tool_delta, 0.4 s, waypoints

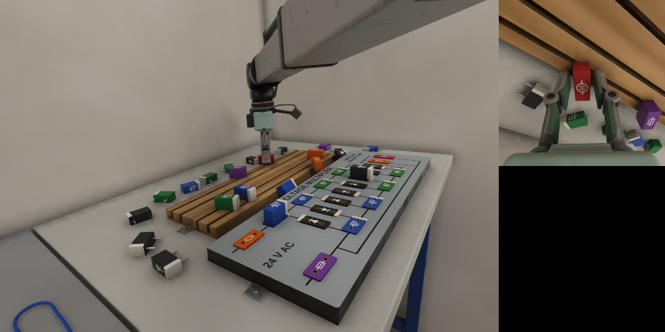R 31 218 783, 0 100 0, -8 0 -100, 31. Base. Camera 256, -3 30 95, 100 9 0

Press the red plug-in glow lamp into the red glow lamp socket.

R500500500500500500469
